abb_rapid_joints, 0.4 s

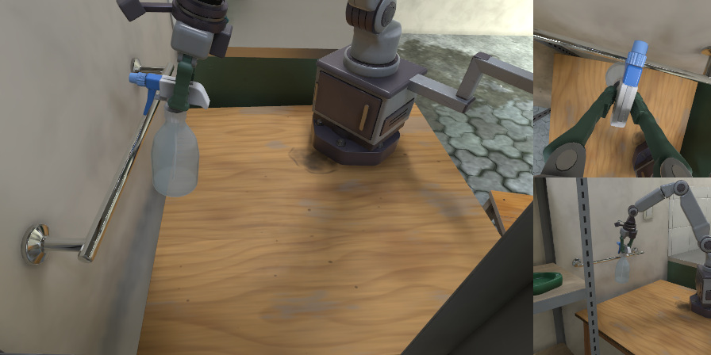R joints -1 23 97 -19 48 57, 464 -48 1064, 23 -24 -94, -71 -70 0, 19. Camera 691 369 1353, -49 -50 -71, -72 69 1
MoveAbsJ [-0.6,22.8,96.9,-19.1,48.1,57.3], vmax, fine, tool0;
g_MoveTo 19.2;

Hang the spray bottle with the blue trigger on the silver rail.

MoveAbsJ [1.8,27.7,94.1,-19.2,45.5,55.6], vmax, fine, tool0;
g_MoveTo 9.5;
